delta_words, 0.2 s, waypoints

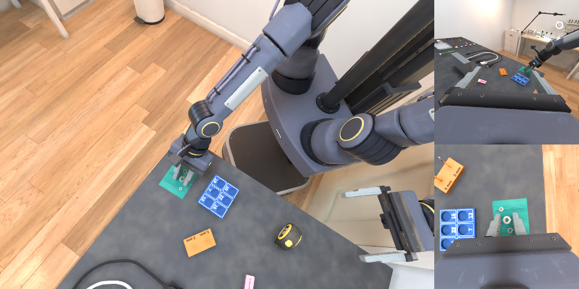R -34 639 150, -25 87 -43, -86 0 50, 26. L 337 434 15, -98 15 -9, -10 -1 100, 110. Camera 1444, 10 92 38, 99 -11 0

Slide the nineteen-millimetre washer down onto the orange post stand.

R down 3 near 1 tipaway 0 L right 0 tipaway 0
